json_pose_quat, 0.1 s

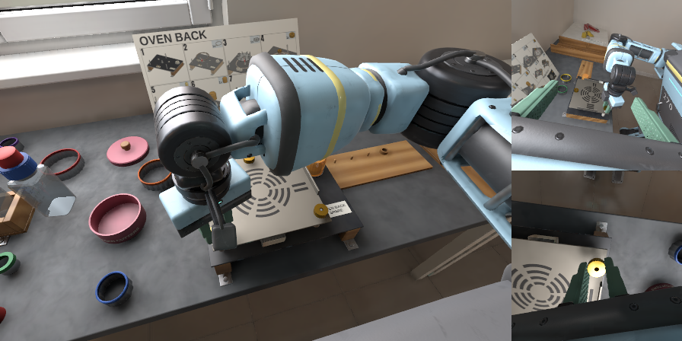R 400 -6 918, -1 -1 -100, -36 93 0, 24. L 499 209 1220, 0 -95 -33, -100 0 0, 110. Base. Head -14 49. Camera 197 -19 1287, 64 -16 -75, -25 -97 0
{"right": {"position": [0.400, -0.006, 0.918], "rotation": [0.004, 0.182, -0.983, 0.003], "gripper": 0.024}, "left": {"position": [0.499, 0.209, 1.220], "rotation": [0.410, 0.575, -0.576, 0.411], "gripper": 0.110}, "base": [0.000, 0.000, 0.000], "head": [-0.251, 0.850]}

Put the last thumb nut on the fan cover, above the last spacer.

{"right": {"position": [0.400, -0.006, 0.914], "gripper": 0.000}}
